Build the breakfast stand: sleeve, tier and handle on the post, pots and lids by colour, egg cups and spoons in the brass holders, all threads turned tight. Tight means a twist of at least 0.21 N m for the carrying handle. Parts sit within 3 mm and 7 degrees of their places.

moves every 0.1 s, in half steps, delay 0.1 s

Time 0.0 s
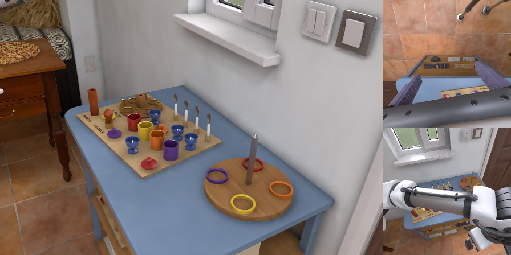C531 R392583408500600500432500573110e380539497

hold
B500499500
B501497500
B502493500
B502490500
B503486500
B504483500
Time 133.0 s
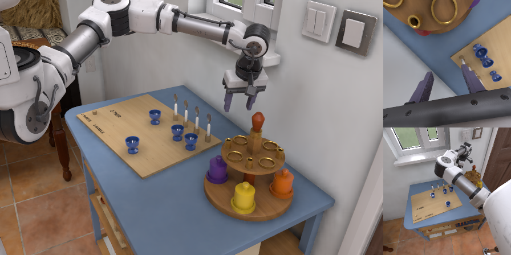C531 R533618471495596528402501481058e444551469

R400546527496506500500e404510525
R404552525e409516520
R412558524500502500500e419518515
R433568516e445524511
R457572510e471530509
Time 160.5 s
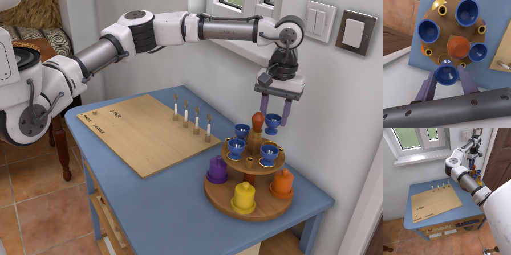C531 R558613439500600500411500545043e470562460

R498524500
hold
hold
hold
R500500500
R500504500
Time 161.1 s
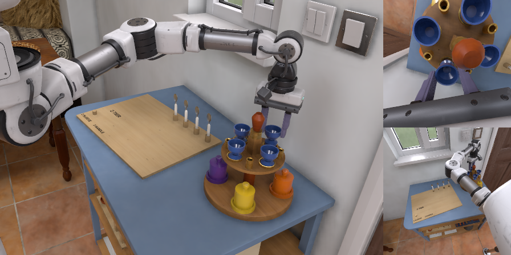C531 R558618438501600500411500545043e470564460

R500508500
R500512500
R500512500
R500510500
R500510500500500500514
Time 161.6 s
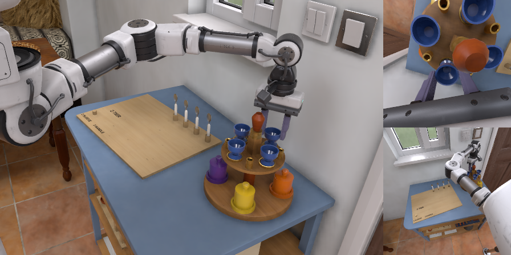C531 R559620438501600500411501545043e470565461

hold
hold
hold
hold
hold
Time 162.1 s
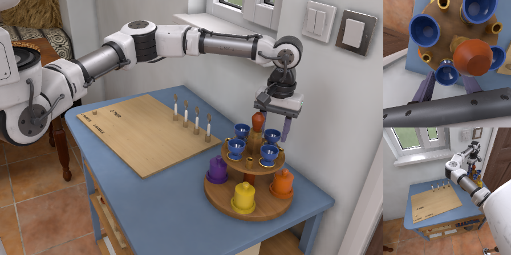C531 R559621438501600500411500545057e470566461

hold
hold
R500476500500496500500
R498452502500490500465e498472496
R489432513500480500500e490458499
R479432530500468500500
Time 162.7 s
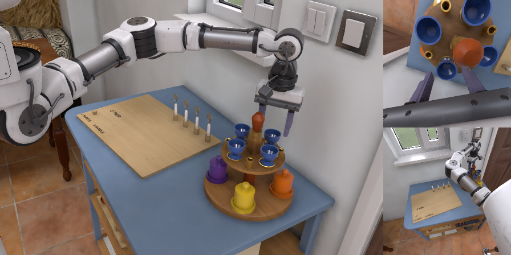C531 R558613439501600501408500539057e469561460

R462450552500462500500
R452476567500462500500
R444498573498462502500e439494532
R444510573498460502500e438496530
R446516573500460500500e438500528
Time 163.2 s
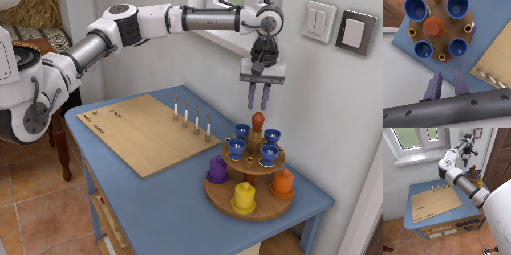C531 R545607456500600500400500505022e456557467

R446518573500462500500e440504525
R444516573500462500500
R444514573500462500500
R446516573500462500500
R446520573500460500500e449506515
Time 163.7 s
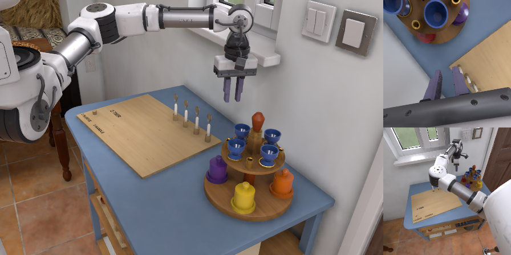C531 R531611474501600500404501470022e440559473

R448532569500460502500e455508512
R453544562500462500500e457510510
R466556545500466500500e469520509
R479558530500470500500
R489552515502480500500
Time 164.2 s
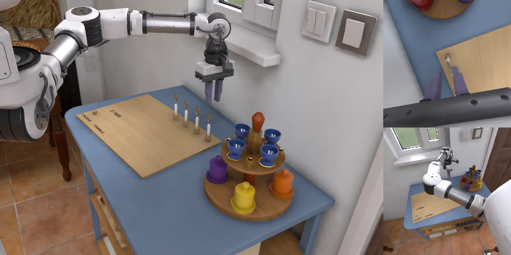C531 R521623488500600500419500441022e430563475

R495540507502488500500
R498520500
R500506500
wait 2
R500518500
R500538500
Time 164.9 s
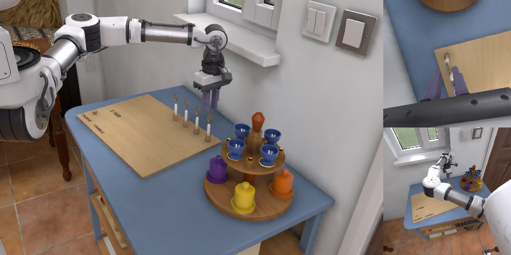C531 R520628489501600501422501437022e430567476

R500560500500498500500
R500566500e506530503
R500560500500498500500e504524502
R500548500500498500478
R500530500
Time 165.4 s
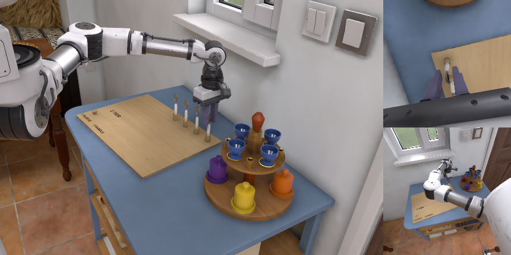C531 R520643489500600501423501436022e431574476

R500514500
hold
hold
hold
hold
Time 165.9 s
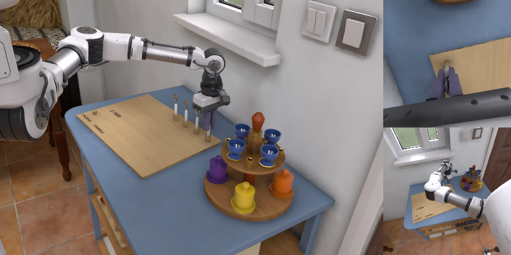C531 R520646489500600500423501436008e431575476

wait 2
R500472500
R502444498
R509416485500504500500e504454496
R519404470500506500500e515446493
R532404453500506500500e527450490
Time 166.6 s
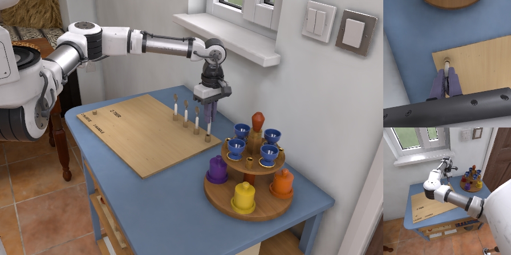C531 R521633487501600501422501437008e431567475

R541410440500506500500e537456487
R546418432500508500500e547460484
R548422427500508500500e548458480
R549428423498508500500e554462477
R553434419498508500500
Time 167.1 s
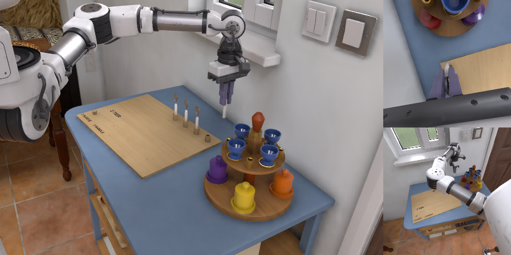C531 R531613473501600501419501441008e440558472

R557444415500508500500
R558454410500508500500
R560468408500506500500e573478461
R562482406500506500500e574482457
R564498404500508500500
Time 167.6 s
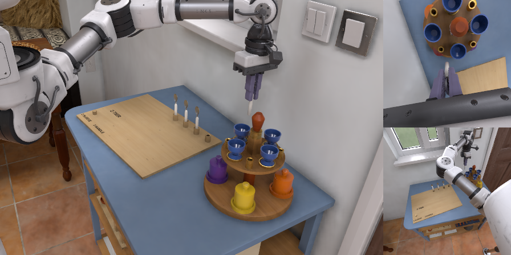C531 R547599448500600500415500447008e460550462

R562514406500508500500
R555532419500506500500
R544544436500506498500e551520469
R525546462e527518486
R509540485e508516499
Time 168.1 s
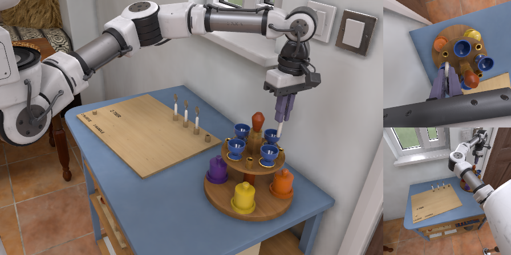C531 R562605427500600501412500453008e475555454

R502524498
hold
hold
hold
hold
R500502500500496500500
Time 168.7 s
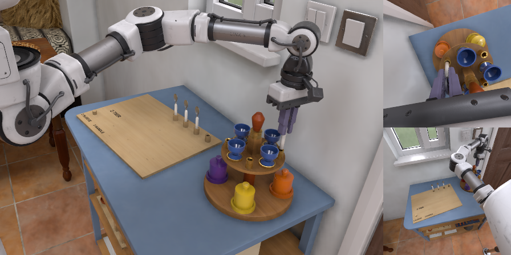C531 R562609427501600500412501453008e475556454

R500508500498494500500
R500512500
R500512500
R498510500
R500512498500498500500
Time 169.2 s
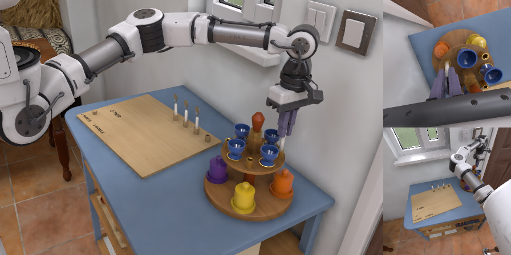C531 R562612426501600499413500451008e475557455

R500512500
R500512500
R500512500
R500512500
R500512500
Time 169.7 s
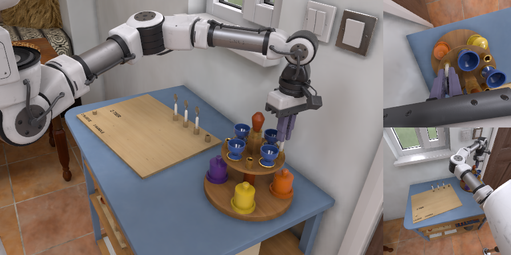C531 R562615426500600499413500450008e475559455

R500512500
R500510500500500500515
hold
hold
hold
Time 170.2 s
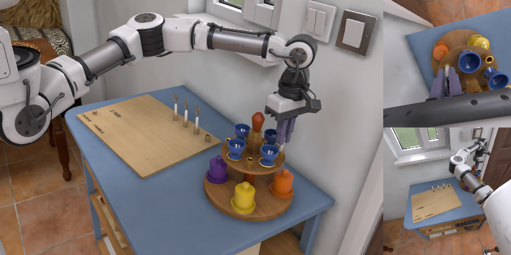C531 R562617426500600499413500450023e475560455

hold
hold
hold
hold
R500472500
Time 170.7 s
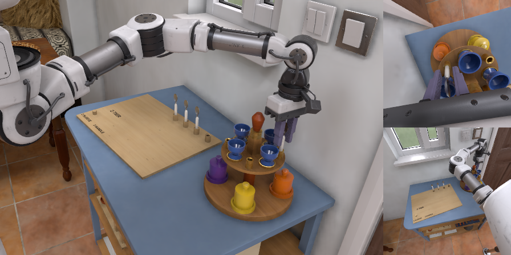C531 R562617426500600499413500450023e475560456

R500440500e501466490
R498408502e499452486
R493398509e493450489
R475414536500498500500e472460506
R456446566500494500500e450472529
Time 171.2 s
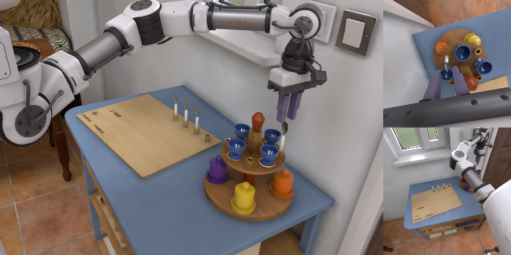C531 R560596429501600500414500450023e473550454

R440486588500494500500e434494546
R436514594500494502500e426506549
R436534594500496502500e426516547
R438540594500496500500e428516543
R436542594500494500500
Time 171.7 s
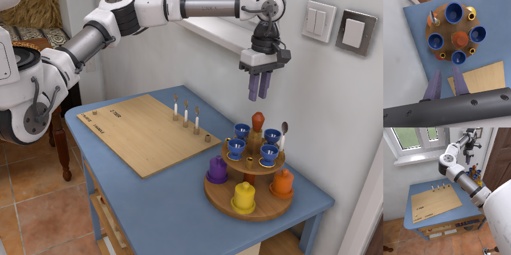C531 R544599453501600500416500445023e454551466

R436540592500494500500
R438540592500494500500
R438540592e436520524
R436540592500496502500e439518519
R436540592502494502500e439516515
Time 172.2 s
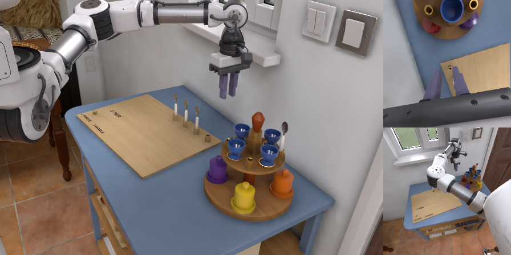C531 R527610477500600500419500442023e436557473

R438544592502494500500e445524515
R440548590500494500500e449528513
R447554579500496500500e459528510
R458556564500496500500
R474550541
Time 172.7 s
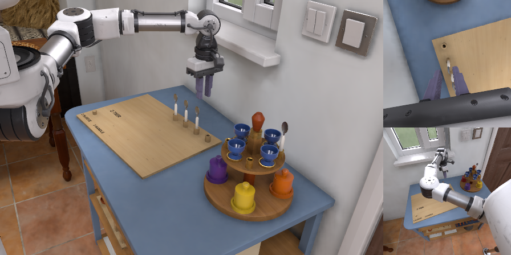C531 R512623498500600500422500438023e424564476

R486538521502498500500
R495522507
R498508500
hold
hold
R502518500
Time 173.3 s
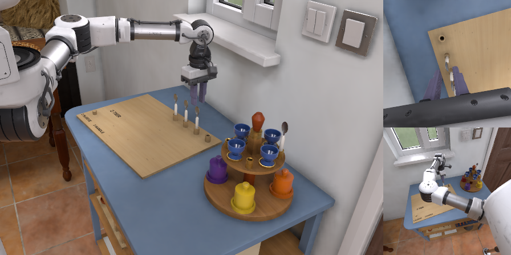C531 R510628501500600501422501437023e422567476

R500538500500498500500
R500558500
R500566500500498500500e500528502
R500562500500498500500e504524502
R500548500500498500477
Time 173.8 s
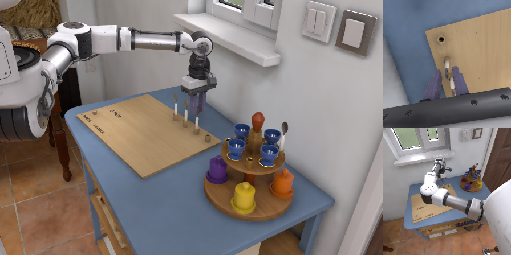C531 R510640501500600501423501436023e423574477

R500530500
R500514500
R500504500
hold
hold
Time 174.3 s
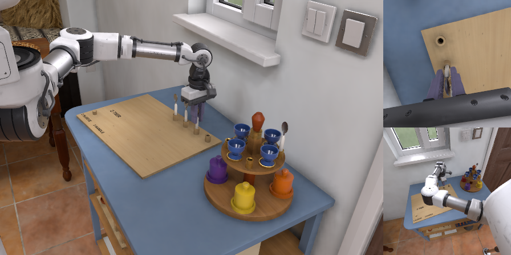C531 R510646501500600501423501436009e423576477

hold
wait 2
R500474500
R502446498
R511420487500502500500e508458497
R523414468500506500500e514452495
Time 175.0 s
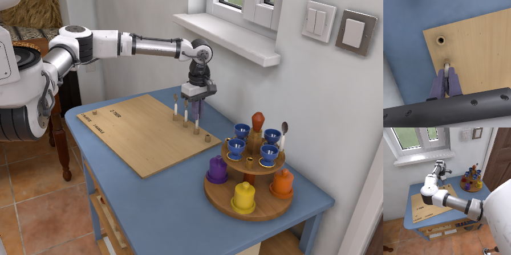C531 R511639500500600501423501436008e423571477

R541420446500508500500e530456493
R552432431500510500500e541466492
R559444422500510500500e549470490
R561450418500508500500e553474487
R563452416498508500500e559476485
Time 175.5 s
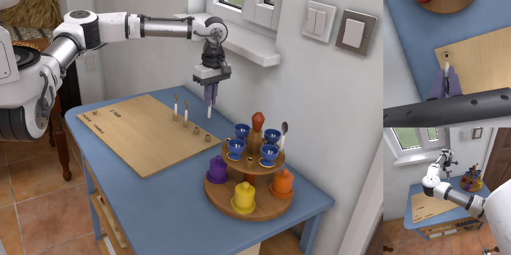C531 R521622487500600501419501441008e431563475

R561452416498508500500e561476483
R561454418500510500500e562476478
R563454418500510500500e564476474
R563456418500508500500e568478470
R561460418500508500500e567480468
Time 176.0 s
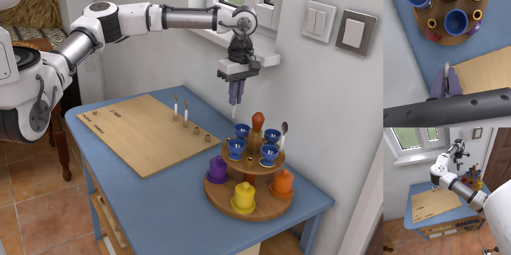C531 R537609465500600500415500448008e447557470

R556482425500508500500e562492470
R548504435500506498500e552502475
R531524461
R513530485
R502522500
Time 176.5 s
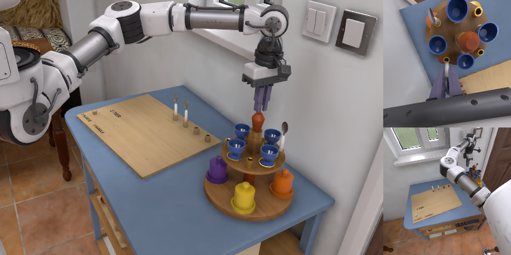C531 R551607448501600501412501452008e461556464

hold
hold
hold
R498502500
R500506500500498502500
R500510500
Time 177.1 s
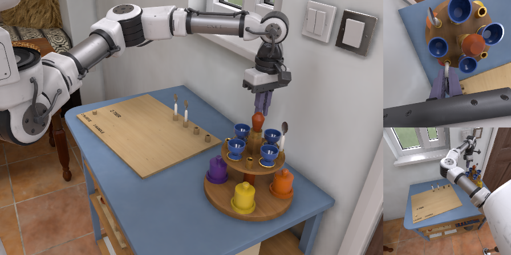C531 R551610448501600500412501452008e461557464

R500510498
R500510500
R500512500
R500512500498500500500
R500512500
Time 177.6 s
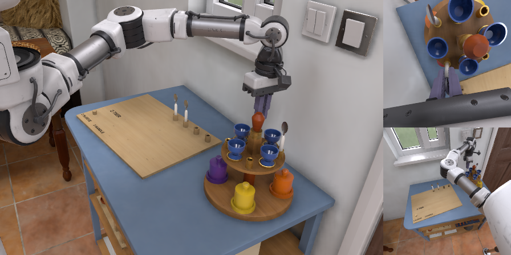C531 R551613448500600500412500452008e462559464

R500512500
R500512500
R500512500
R500512500
R500512500500500500515
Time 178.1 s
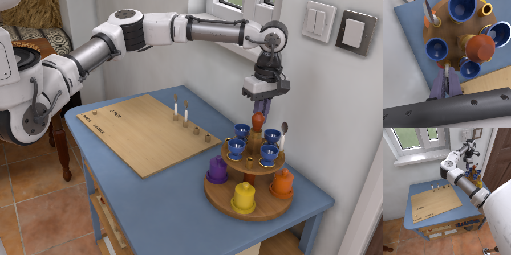C531 R551616448500600500412500452008e462561465

hold
hold
hold
hold
hold
